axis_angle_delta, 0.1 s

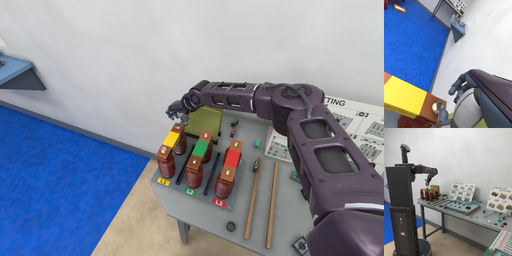R 619 -32 188, 0 0 -100, 71 71 0, 18, tips 14 18 90, 14 61 91, 5 36 63, -8 34 55, -18 33 50. Base. Head -9 49. Camera 129 -14 714, 65 -10 -75, -15 -99 0

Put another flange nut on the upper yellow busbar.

position: -0.1 0.0 0.0; rotation: 0.03 0.03 1.00 2.0; gripper: 1.8; thumb: 0.0 0.0 0.0; index: 0.0 0.0 0.0; middle: 0.0 0.0 0.0; ring: 0.0 0.0 0.0; little: 0.0 0.0 0.0
base: 0.0 0.0 0.0
